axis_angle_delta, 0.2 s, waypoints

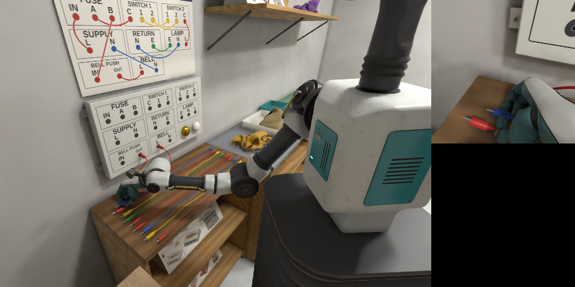R 660 -264 797, 37 39 -84, 75 -66 3, 1, tips 18 34 106, 19 56 107, 6 44 70, -10 40 63, -21 39 57. Base. Camera 320 383 1404, -4 -88 -47, -100 4 0

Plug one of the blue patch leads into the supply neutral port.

position: -0.3 0.2 2.0; rotation: 0.31 -0.94 0.09 0.2; gripper: 0.0; thumb: 0.0 0.5 -0.2; index: 0.1 -0.5 -0.2; middle: 0.0 0.0 -0.2; ring: 0.0 0.0 -0.2; little: 0.0 0.0 -0.2
base: 0.0 0.0 0.0
